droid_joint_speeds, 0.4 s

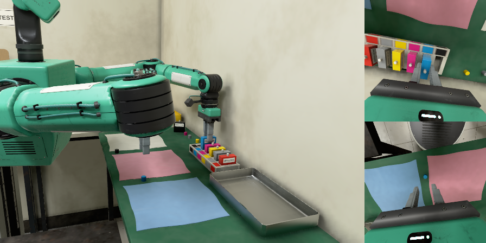R joints 100 36 -90 130 100 -89 81, 400 -99 111, 0 0 -100, -23 97 0, 34. L joints 96 28 -96 87 96 -86 72, 644 107 78, 0 -2 -100, -22 97 -2, 21. Torso joints 504. Base. Camera 409 -997 428, 12 96 -25, 99 -11 2

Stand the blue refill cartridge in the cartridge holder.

[0.00, 0.00, 0.00, 0.00, 0.00, 0.00, 0.00, 0.69, -0.02, 0.00, -0.06, 0.01, -0.01, 0.07, 0.00, 0.85, -0.001, 0.000, 0.000, 0.000]
